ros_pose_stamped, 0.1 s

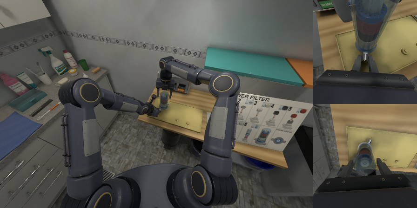R 566 -126 144, -12 4 -99, -28 -96 -1, 71. L 536 -86 27, 41 -55 -73, -80 -60 0, 21. Base. Camera 51 -10 680, 64 -8 -76, -12 -99 0
right_pose: {position: {x: 0.5656, y: -0.1256, z: 0.1441}, orientation: {x: -0.988, y: 0.140, z: 0.060, w: 0.011}}
right_gripper: {position: 0.0708}
left_pose: {position: {x: 0.5364, y: -0.0856, z: 0.0268}, orientation: {x: 0.833, y: -0.416, z: 0.326, w: 0.164}}
left_gripper: {position: 0.0205}
base: {forward: 0.0000, left: 0.0000, turn_left: 0.000}

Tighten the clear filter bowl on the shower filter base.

right_pose: {position: {x: 0.5665, y: -0.1262, z: 0.1432}, orientation: {x: -1.000, y: -0.013, z: 0.005, w: 0.001}}
left_pose: {position: {x: 0.5365, y: -0.0854, z: 0.0273}, orientation: {x: 0.832, y: -0.416, z: 0.328, w: 0.165}}
left_gripper: {position: 0.0000}
base: {forward: 0.0001, left: 0.0001, turn_left: 0.000}
